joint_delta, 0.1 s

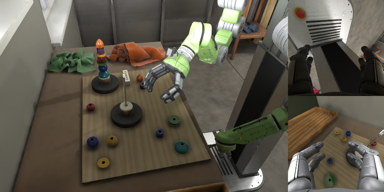R joints -44 -23 69 89 21 -97 126, 481 140 999, 68 46 -57, 56 -83 0, 62, tips 18 -39 147, 18 38 147, -18 39 146, -18 -39 147. L joints -10 -52 39 68 58 -88 108, 88 67 508, -33 -46 -82, 4 -88 48, 126, tips 18 74 147, 18 -74 147, -18 -74 147, -18 74 147. Torso joints 611. Base. Camera 624 698 1489, -13 -74 -66, -99 17 0

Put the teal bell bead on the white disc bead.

R442490463502445552513501t500500500i500500500m500500500r500500500 B500500500
